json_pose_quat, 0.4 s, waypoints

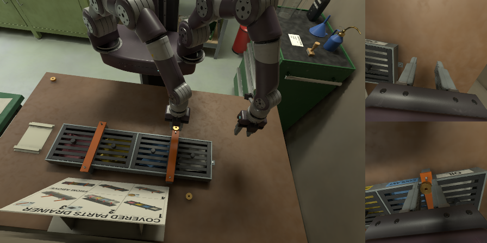R 361 162 112, 0 0 -100, 1 100 0, 27. L 370 445 146, 0 0 -100, 0 100 0, 42. Base. Camera 770 166 812, -53 3 -85, -8 99 8
{"right": {"position": [0.361, 0.162, 0.112], "rotation": [0.002, 0.005, 1.000, -0.002], "gripper": 0.027}, "left": {"position": [0.370, 0.445, 0.146], "rotation": [0.001, -0.002, -1.000, 0.001], "gripper": 0.042}, "base": [0.000, 0.000, 0.000]}

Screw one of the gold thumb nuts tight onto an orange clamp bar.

{"right": {"position": [0.361, 0.162, 0.101], "gripper": 0.017}, "left": {"rotation": [0.001, -0.002, -1.000, 0.000]}}
